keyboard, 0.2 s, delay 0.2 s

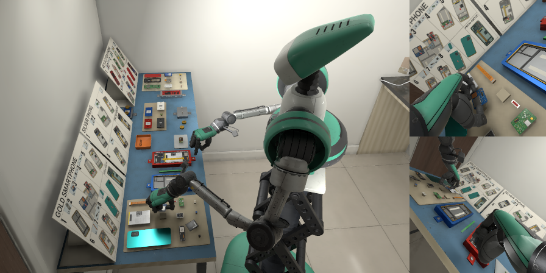R -22 1017 1181, -38 90 -21, -79 -44 -43, 0, tips 21 44 80, 18 48 125, 6 44 74, -10 40 66, -22 39 59. L -153 1058 881, 0 100 0, 100 0 -10, 20, tips 16 -23 106, 17 -71 108, 6 -45 66, -10 -41 59, -21 -41 54. Base. Camera 1941, 1 62 79, 100 -2 0

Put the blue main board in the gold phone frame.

L> a3 r1 w14 e8 x4
